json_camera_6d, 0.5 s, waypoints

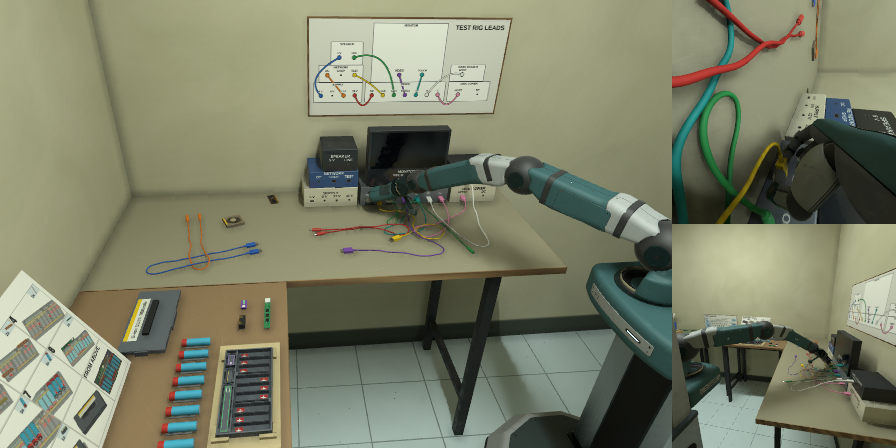R 153 -78 1689, 4 22 98, -100 -5 5, 3, tips 19 33 107, 20 58 108, 6 45 63. Base. Camera 1633, 2 -86 -51
{"arm": {"position": [0.153, -0.078, 1.689], "rotation": [-0.063, 0.975, -0.213, -0.997, -0.053, 0.055], "gripper": 0.003, "thumb": [0.019, 0.033, 0.107], "index": [0.020, 0.058, 0.108], "middle": [0.006, 0.045, 0.063]}, "base": [0.000, 0.000, 0.000]}

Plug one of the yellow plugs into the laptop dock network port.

{"arm": {"position": [0.161, -0.080, 1.691], "rotation": [-0.070, 0.975, -0.212, -0.996, -0.058, 0.062], "gripper": 0.000, "thumb": [0.020, 0.041, 0.103], "index": [0.020, 0.051, 0.105], "middle": [0.006, 0.045, 0.063]}, "base": [0.000, 0.000, 0.000]}
